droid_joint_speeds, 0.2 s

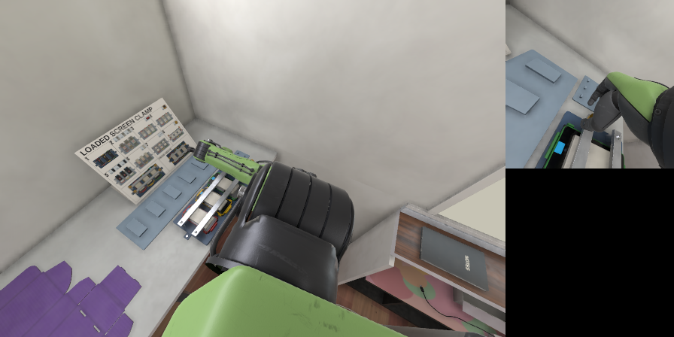R joints 10 37 71 -84 92, 418 -545 69, 2 1 -100, -17 -99 -2, 20, tips 14 21 124, 15 69 125, 6 44 74, -10 40 66. Torso joints 834. Base. Head -68 53. Camera 77 -67 781, 23 -56 -79, -93 -37 0

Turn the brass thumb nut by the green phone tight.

[-0.15, -0.09, 0.40, -0.18, 0.12, 0.85, 0.005, 0.005, 0.002, 0.000, 0.000, 0.000, 0.000, 0.000, 0.000, 0.000, 0.000, 0.000, 0.000, 0.001, 0.000, 0.00, 0.00, 0.00]
